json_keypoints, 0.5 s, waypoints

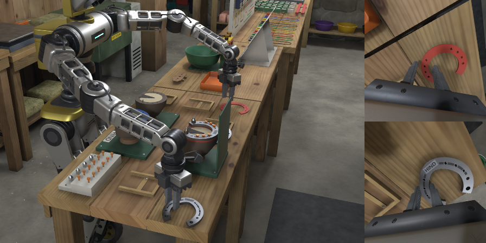R 553 -472 872, 0 0 -100, 86 -51 0, 23. L 578 323 898, 0 0 -100, 74 -67 0, 38. Base. Camera 840 -1457 1653, -23 87 -44, 96 27 2
{"right": {"points": [552.6, -472.6, 992.2, 534.1, -461.4, 872.2, 571.0, -483.0, 872.1]}, "left": {"points": [577.5, 322.5, 1017.7, 598.9, 303.5, 897.7, 556.1, 342.0, 897.7]}, "base": [0.0, 0.0, 0.000]}

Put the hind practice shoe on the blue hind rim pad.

{"right": {"points": [552.6, -472.2, 1002.1, 543.7, -466.7, 882.2, 561.2, -477.0, 882.1]}, "left": {"points": [577.7, 322.3, 1017.6, 598.9, 303.4, 897.5, 556.1, 342.0, 897.7]}, "base": [0.1, 0.0, 0.000]}
